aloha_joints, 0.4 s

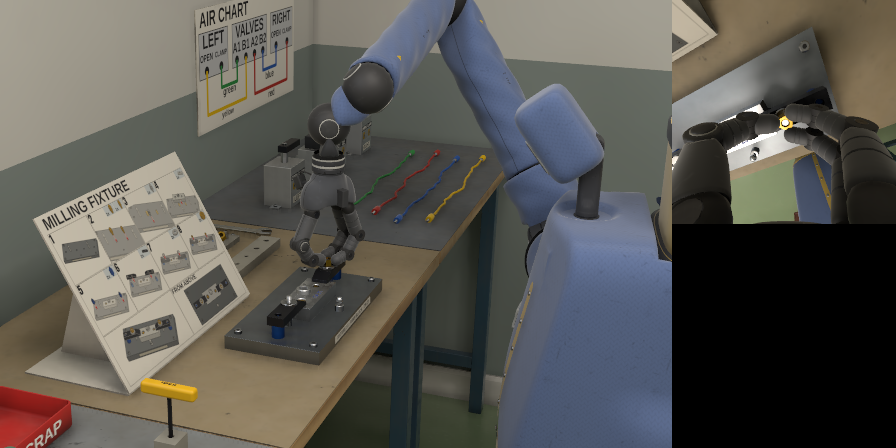R joints 148 23 -110 124 -62 46 -40, 511 -7 72, 0 0 -100, -60 -80 -1, 4, tips 0 -16 158, 15 10 160, -15 11 160. Torso joints 307. Base. Camera 134 1724 766, 19 -92 -33, -98 -21 2
[2.586, 0.408, -1.922, 2.171, -1.077, 0.798, -0.697, 0.03, 0.000, -0.016, 0.158, 0.015, 0.010, 0.160, -0.015, 0.011, 0.160, 0.307, 0.000, 0.000, 0.000]

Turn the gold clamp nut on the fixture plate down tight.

[2.545, 0.418, -1.873, 2.166, -1.138, 0.787, 0.060, 0.00, 0.000, -0.012, 0.156, 0.015, 0.007, 0.157, -0.015, 0.007, 0.158, 0.306, 0.000, 0.000, 0.000]
